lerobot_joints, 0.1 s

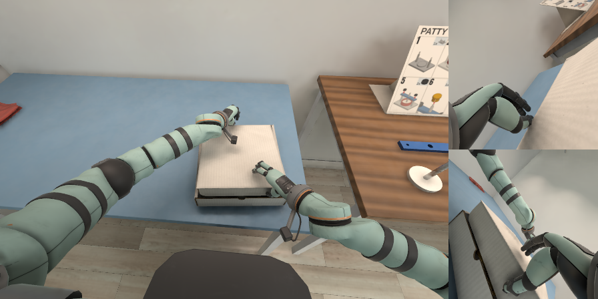R joints 17 49 -52 134 9 -51 63, 365 -77 113, 37 29 -88, 71 53 47, 61, tips 13 3 105, 18 76 105, 3 76 106. L joints 51 18 -50 64 14 -35 57, 644 16 68, 40 -17 -90, -83 34 -44, 8, tips 13 -29 104, 18 -50 105, 3 -50 105. Torso joints 299. Base. Head 5 50. Camera 104 6 619, 58 6 -81, 9 -100 -1
{"right_j1.pos": 17.0, "right_j2.pos": 49.5, "right_j3.pos": -51.7, "right_j4.pos": 133.8, "right_j5.pos": 8.8, "right_j6.pos": -51.5, "right_j7.pos": 63.4, "right_grip.pos": 76, "right_thumb_x.pos": 12.8, "right_thumb_y.pos": 2.6, "right_thumb_z.pos": 104.8, "right_index_x.pos": 17.8, "right_index_y.pos": 76.4, "right_index_z.pos": 105.4, "right_middle_x.pos": 3.4, "right_middle_y.pos": 76.2, "right_middle_z.pos": 105.5, "left_j1.pos": 51.0, "left_j2.pos": 18.1, "left_j3.pos": -50.2, "left_j4.pos": 63.7, "left_j5.pos": 14.1, "left_j6.pos": -34.9, "left_j7.pos": 57.5, "left_grip.pos": 10, "left_thumb_x.pos": 13.1, "left_thumb_y.pos": -29.4, "left_thumb_z.pos": 103.7, "left_index_x.pos": 17.7, "left_index_y.pos": -49.5, "left_index_z.pos": 105.4, "left_middle_x.pos": 3.4, "left_middle_y.pos": -49.7, "left_middle_z.pos": 105.4, "t1.pos": 299.2, "forward.pos": 0.0, "left.pos": 0.0, "turn_left.pos": 0.0, "pan.pos": 5.0, "tilt.pos": 50.0}

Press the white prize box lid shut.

{"right_j1.pos": 16.3, "right_j2.pos": 49.0, "right_j3.pos": -52.0, "right_j4.pos": 132.7, "right_j5.pos": 7.2, "right_j6.pos": -50.0, "right_j7.pos": 63.0, "right_grip.pos": 70, "right_thumb_x.pos": 11.8, "right_thumb_y.pos": 6.6, "right_thumb_z.pos": 104.8, "right_index_x.pos": 17.7, "right_index_y.pos": 75.7, "right_index_z.pos": 105.3, "right_middle_x.pos": 3.4, "right_middle_y.pos": 76.4, "right_middle_z.pos": 105.5, "left_j1.pos": 50.5, "left_j2.pos": 17.8, "left_j3.pos": -50.0, "left_j4.pos": 63.3, "left_j5.pos": 12.9, "left_j6.pos": -34.3, "left_j7.pos": 57.8, "left_grip.pos": 24, "left_thumb_x.pos": 15.6, "left_thumb_y.pos": -17.6, "left_thumb_z.pos": 105.4, "left_index_x.pos": 17.7, "left_index_y.pos": -50.1, "left_index_z.pos": 105.1, "left_middle_x.pos": 3.4, "left_middle_y.pos": -49.2, "left_middle_z.pos": 105.4, "t1.pos": 298.9, "forward.pos": 0.0, "left.pos": 0.0, "turn_left.pos": 0.0, "pan.pos": 5.1, "tilt.pos": 49.9}
